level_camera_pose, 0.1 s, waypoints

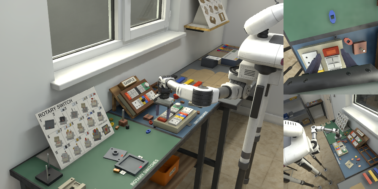R 151 894 1641, -1 100 -3, -84 0 55, 63. Base. Camera 971, 1 42 91, 100 -3 0
R538723660499600497416500555063 B500500500

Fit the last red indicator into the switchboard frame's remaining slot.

R539722662499600499416500555023
